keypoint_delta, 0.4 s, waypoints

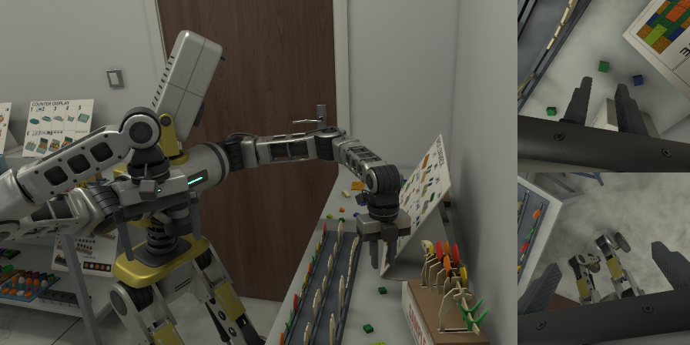R -203 353 654, 0 100 0, -90 0 -43, 110. L 240 563 856, 0 100 0, 99 0 13, 29. Base. Camera 651, -3 34 94, 100 10 0

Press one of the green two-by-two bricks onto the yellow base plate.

R500500500 L500517500500500500500500500 B500500500
